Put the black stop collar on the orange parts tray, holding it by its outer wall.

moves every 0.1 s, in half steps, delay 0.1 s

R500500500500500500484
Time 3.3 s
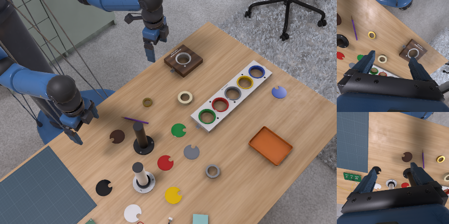C559 R419720366500600500540500592094e353687404 L476714444500600500540500592094e414680489

R506498495499500496500 L500498500499500499500
R513496488496500490500 L500492500497500497500
R526496478492498483500 L501488499495500494500
R539494469490498474500 L501482499495500491500
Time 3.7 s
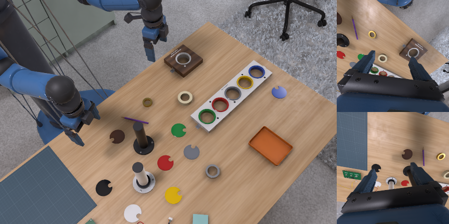C559 R422720363507600497539500592082e353687404 L476713444503600498540501592094e414681489

R545492461487498468500 L501480499493500490500
R547492459486498467500 L501480499492500488500
R548490461488498467500 L501480499492500488500
R548488461488496467500 L503480497493500490500
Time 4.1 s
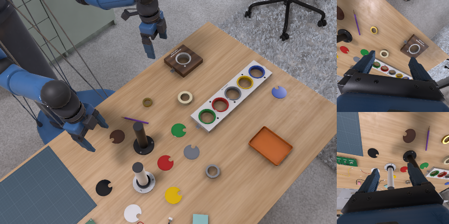C559 R432718355531595489537499593078e351687405 L477709443511599492540503592094e411682491

R548488458486496467500 L503480497493500490500
R547490459486498467500 L503480497492500488500
R547490462486498467500 L503480497490500490500
R545488461486498467500 L503478500492500491500
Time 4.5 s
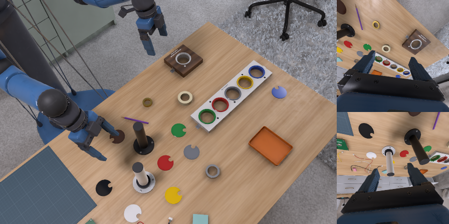C559 R443716346553583481535499594078e350687405 L478704443519597486540505591094e408683493

R545486461488498467500 L503478500493500490500
R545486461488498467500 L501480499492500488500
R539488466488498473500 L501484499493500490500
R529490476491498478500 L501488499496500493500
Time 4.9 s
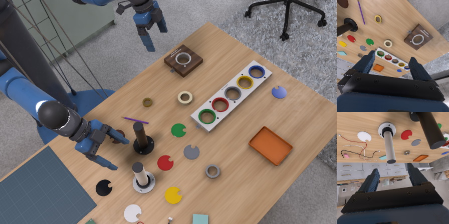C559 R453713338570567475533500594078e351687403 L478700443526595481540507591094e406684495

R516494485495500486500 L501492499497500497500
hold
hold
hold
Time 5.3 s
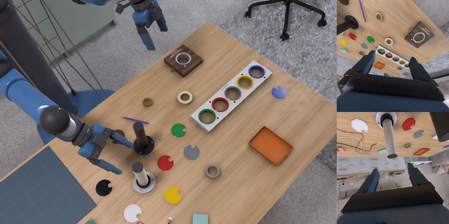C559 R455712336574562474533500594078e351687403 L478699443528594480541508591094e406684495

R500500500
R500506500e500508500 L499508499e500508500
R500518500e500520500 L499520499e500520500
R500532500e500534500 L500532500e500534500
R500542500e500540500 L501540501e500540500
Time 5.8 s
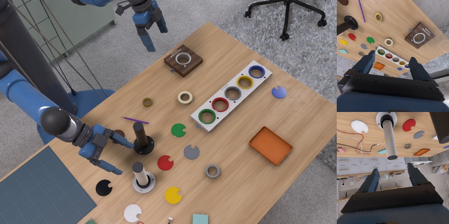C559 R455715336575561474533500594078e351691403 L478702442528594480541508591094e406688495

R500550500e499542501 L500550500e497542503
R500550500e499540501 L500550500e496542504
R500544500e500540500 L500542500e499540501
R499538501e500540500 L499538501e500540500
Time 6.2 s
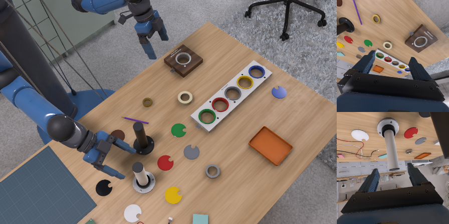C559 R455726336574561474533500594078e351700403 L478713442528594480541508591094e405697495

R499538501e500540500 L499538501e500540500
R500540500e500540500 L500540500e500540500
R500540500e500540500 L500540500e500540500
R500538500e500540500 L500538500e500540500
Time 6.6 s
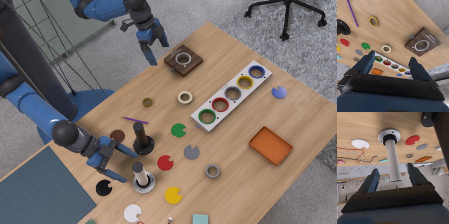C559 R455735336574561474533500594078e351709403 L478722442528594480541508591094e405706495

R500536500e500540500 L500536500e501540499
R500538500e500540500 L500538500e500540500
R500540500e500540500 L500540500e500540500
R500538500e500540500 L500538500e500540500
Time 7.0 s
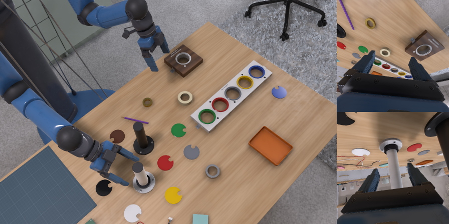C559 R455744336574561474533500594078e351718403 L478731442528594480541508591094e405715495

R500532500e500540500 L500532500e503540497
R500522500e501536499 L500522500e504536496
R500510500e501520499 L500510500e503520497
hold
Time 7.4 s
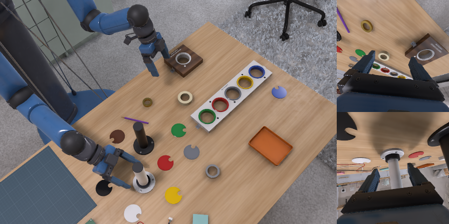C559 R455750336574562474533500594078e351725403 L478737442528594480541508591094e406722495

hold
R499502501
hold
R500502500500500500491
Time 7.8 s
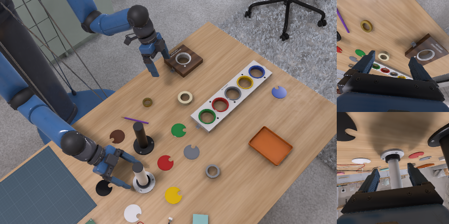C559 R455750336574561474533500594078e351725403 L478737442528594480541508591094e406722495

R511512498
R526524492500500500488
R533532491
R534532490499500501500
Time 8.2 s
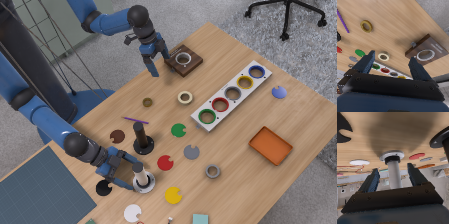C559 R459754335574561474533500594069e354724401 L478737442528594480541508591094e406722495

R529526493
R519516494
R509510497
hold
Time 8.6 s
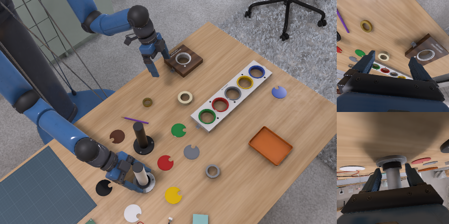C559 R464759333574562474533500594066e358723399 L478737442528594480541508591094e406722495

hold
R500500500500500500460
R500500500500500500460
R500500500500500500460
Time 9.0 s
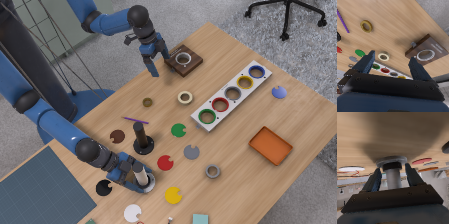C559 R464759333574562473533501594065e358723399 L478737442528594480541508591094e406722495

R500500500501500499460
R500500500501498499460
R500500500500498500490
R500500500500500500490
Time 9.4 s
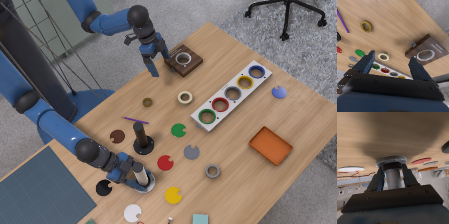C559 R464759333575561474533500595050e358723398 L478737442528594480541508591094e406722495

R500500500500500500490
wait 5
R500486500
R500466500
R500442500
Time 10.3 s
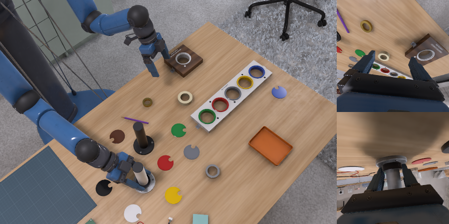C559 R464757333574562474533500595050e358723398 L478737442528594480541508591094e406722495

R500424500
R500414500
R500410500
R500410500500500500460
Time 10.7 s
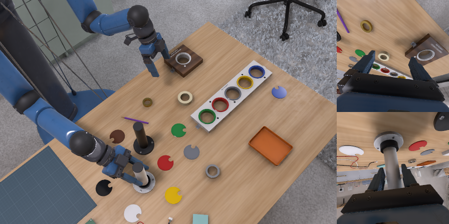C559 R464740333575561474533500595040e360723397 L478737442528594480541508591094e406722495

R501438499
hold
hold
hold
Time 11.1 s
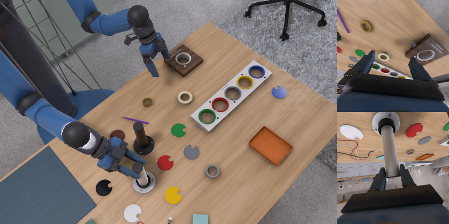C559 R464730333574561474533500595035e362722395 L478737442528594480541508591094e406722495

R500500500500500500531
hold
hold
hold
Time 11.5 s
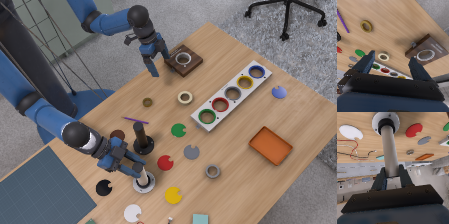C559 R464730333575561474533500595046e362722395 L478737442528594480541508591094e406722495

hold
hold
R500502500
R500524500
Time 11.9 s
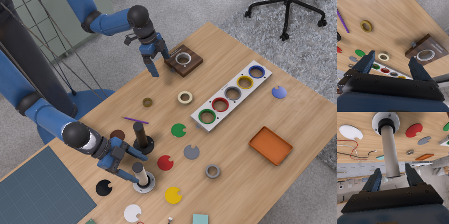C559 R464730333575561474533500595066e362722395 L478737442528594480541508591094e406722495

R499550501
R500572500
R500586500
R499586501
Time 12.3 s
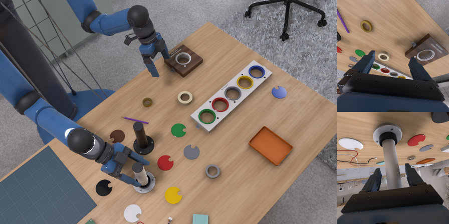C559 R464745333574562474532500595066e359723397 L478737442528594480541508591094e406722495

R499578501
R499558501
R500538500500502500500
R500518500
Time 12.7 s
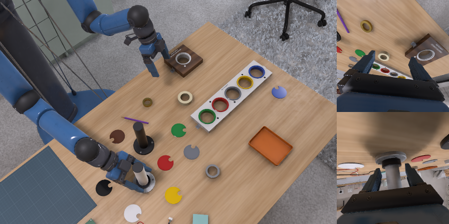C559 R464758333574561474533500594066e358723398 L478737442528594480541508591094e406722495

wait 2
R500500500500500500460
R500500500500500500460
R500500500500500500460
hold
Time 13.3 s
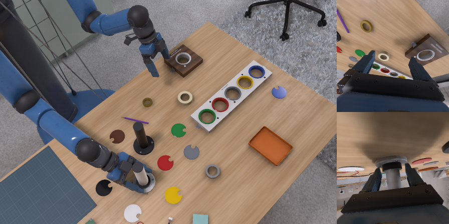C559 R464759333574561473533501594063e358723399 L478737442528594480541508591094e406722495

R499500501503498500460
R500500500501500499490
R500500500500500500490
R500500500500500500490
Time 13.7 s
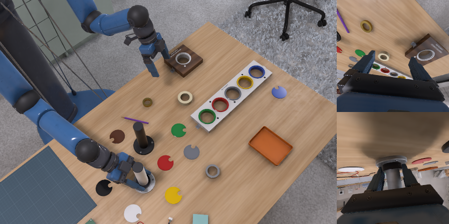C559 R464759333575561474533500594050e358723398 L478737442528594480541508591094e406722495

R500500500
hold
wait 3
R500484500
R500464500
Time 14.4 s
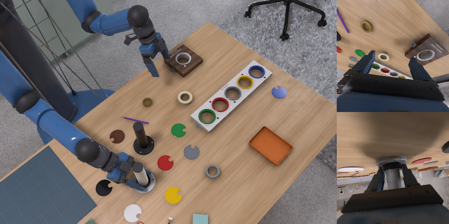C559 R464758333575561474533500594050e358723399 L478737442528594480541508591094e406722495

R500440500
R500422500
R500410500
R500408500
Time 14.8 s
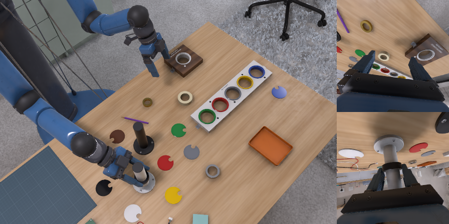C559 R464742333575561474533500594050e359723397 L478737442528594480541508591094e406722495

R500408500
R500406500
R500406500
R500410500
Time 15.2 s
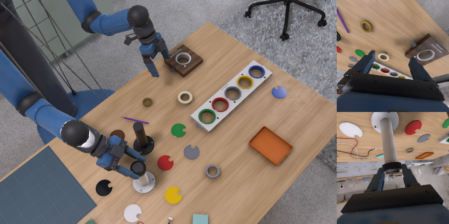C559 R464722333575561474533500594050e364721393 L478737442528594480541508591094e406722495

R500430500
R500452500
R500474500
hold
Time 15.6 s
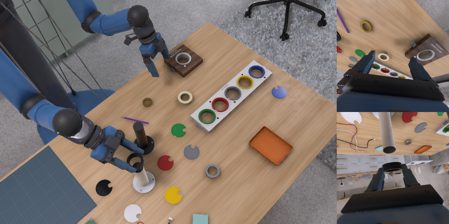C559 R464711333575561474533500594050e368719390 L478737442528594480541508591094e406722495

hold
hold
B501501501
B505502503
B511505505
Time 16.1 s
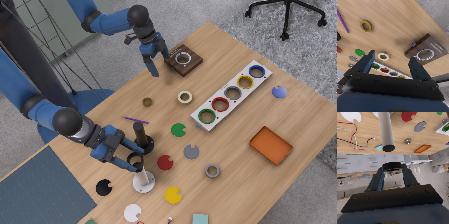C559 R465710334575561474533500595050e370719390 L479737443528594480540507591094e407722495

B517507508
B522510511
B526512514
B530514516
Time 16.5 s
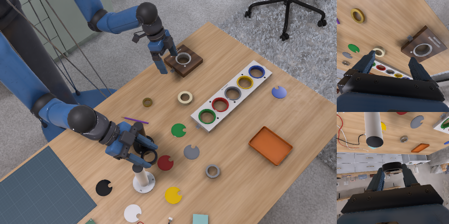C559 R480711338576561477530500596050e382719391 L490737447528594481537507593094e416722497

R501498502 B532514517
B534515518
B535516518
B535516518
